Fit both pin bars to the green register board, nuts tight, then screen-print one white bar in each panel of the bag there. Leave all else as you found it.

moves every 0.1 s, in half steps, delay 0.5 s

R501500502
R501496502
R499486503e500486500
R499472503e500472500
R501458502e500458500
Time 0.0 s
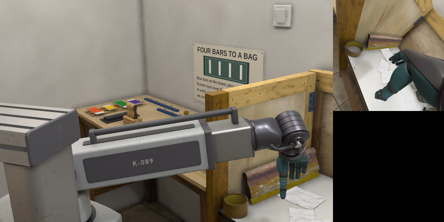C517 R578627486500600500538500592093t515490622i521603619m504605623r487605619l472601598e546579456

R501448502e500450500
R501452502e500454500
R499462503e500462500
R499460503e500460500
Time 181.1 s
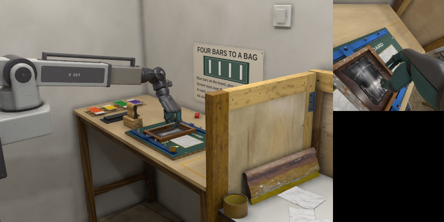C517 R497639671486598512581518444042t515520622i524578623m506575623r491531577l482532568e458580663

R414466583498436492500
R415470581501434491500
R415476581503434492500
R421488575504438493500
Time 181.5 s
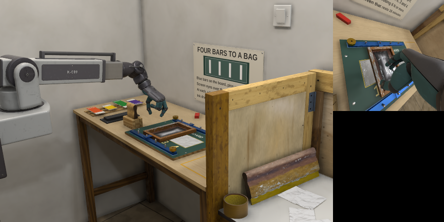C517 R481632686489599504597512481042t515519622i524576623m506576623r491531578l482532570e442576667

R446514551505456496500
R473540528503476499500
R492556512
R501556503502498501500
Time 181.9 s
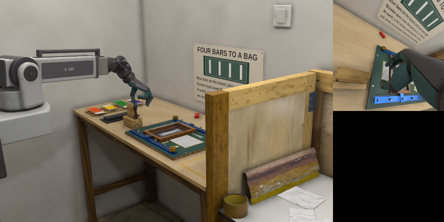C517 R462625703496600498596504527042t515519622i524576623m506576623r491531578l482532570e425571672

R501536498
hold
hold
hold
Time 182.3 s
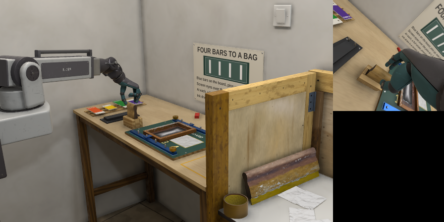C517 R450629715501600499582500558042t515519622i524576623m506576623r491531578l482532570e417576675

hold
R508502498t500502500i500497500m500498500
R513504499t500505500i500494500m500495500
Rm500495500
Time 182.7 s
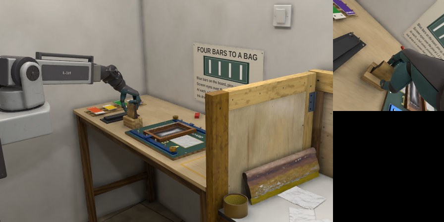C517 R449635715500600499581500558042t515519622i524576623m506576623r491531578l482532570e417580675

Rt500504500i500494500m500495500
Rt500504500i500494500m500495500
Rt500504500i500494500m500495500
Rt500504500i500494500m500495500
Rt500504500i500494499m500495500
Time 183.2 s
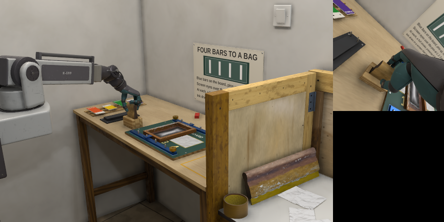C517 R451636715500600500582500558036t515521622i524572623m506573623r491531578l482532570e418580675

Rt500505500i500494499m500495500
Rt499505500m500495500
Rt499505500m500495500
Rt499500500i500502501m500495500
